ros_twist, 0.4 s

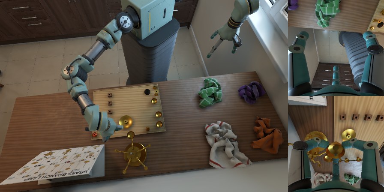R 394 -615 216, 0 1 -100, -44 90 1, 35, tips 0 -28 132, 21 12 132, -21 12 132. L 471 112 396, 0 0 -100, 0 -100 0, 142, tips 0 82 147, 71 -41 147, -71 -41 147. Base. Camera 623 -553 1010, -31 24 -92, 66 75 -2

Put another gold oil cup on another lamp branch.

right_twist: {linear: {x: 0.149, y: -0.093, z: -0.017}, angular: {x: 0.00, y: -0.01, z: -0.10}}
right_gripper: {position: 0.020}
right_thumb: {thumb_x: 0.000, thumb_y: 0.000, thumb_z: 0.000}
right_index: {index_x: 0.000, index_y: 0.000, index_z: 0.000}
right_middle: {middle_x: 0.000, middle_y: 0.000, middle_z: 0.000}
left_twist: {linear: {x: 0.000, y: 0.000, z: 0.000}, angular: {x: 0.00, y: 0.00, z: 0.00}}
left_gripper: {position: 0.142}
left_thumb: {thumb_x: 0.000, thumb_y: 0.000, thumb_z: 0.000}
left_index: {index_x: 0.000, index_y: 0.000, index_z: 0.000}
left_middle: {middle_x: 0.000, middle_y: 0.000, middle_z: 0.000}
cmd_vel: {linear: {x: 0.000, y: 0.000}, angular: {z: 0.000}}
